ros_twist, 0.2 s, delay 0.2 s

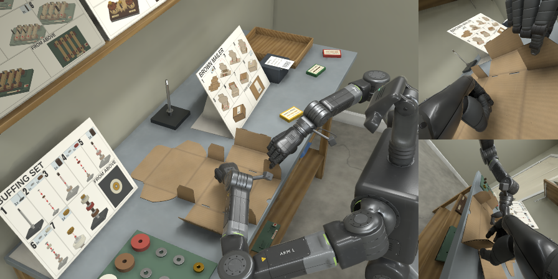R 418 -79 63, 40 17 -90, 16 96 25, 14, tips 15 26 125, 15 67 126, 7 43 74, -10 41 66, -22 39 59. L 528 40 15, 20 -20 -96, -67 69 -28, 0, tips 21 -44 80, 17 -48 125, 6 -43 74, -10 -40 66, -22 -38 60. Base. Camera -55 1043 1177, 43 -64 -64, -85 -52 -4

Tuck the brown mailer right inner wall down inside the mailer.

right_twist: {linear: {x: 0.000, y: 0.000, z: 0.000}, angular: {x: 0.00, y: 0.00, z: 0.00}}
right_gripper: {position: 0.005}
right_thumb: {thumb_x: 0.000, thumb_y: 0.010, thumb_z: 0.000}
right_index: {index_x: 0.003, index_y: -0.018, index_z: 0.001}
right_middle: {middle_x: 0.000, middle_y: 0.000, middle_z: 0.000}
right_ring: {ring_x: 0.000, ring_y: 0.000, ring_z: 0.000}
right_little: {little_x: 0.000, little_y: 0.000, little_z: 0.000}
left_twist: {linear: {x: 0.000, y: 0.000, z: 0.000}, angular: {x: 0.00, y: 0.00, z: 0.00}}
left_gripper: {position: 0.000}
left_thumb: {thumb_x: 0.000, thumb_y: 0.000, thumb_z: 0.000}
left_index: {index_x: 0.000, index_y: 0.000, index_z: 0.000}
left_middle: {middle_x: 0.000, middle_y: 0.000, middle_z: 0.000}
left_ring: {ring_x: 0.000, ring_y: 0.000, ring_z: 0.000}
left_little: {little_x: 0.000, little_y: 0.000, little_z: 0.000}
cmd_vel: {linear: {x: 0.000, y: 0.000}, angular: {z: 0.00}}
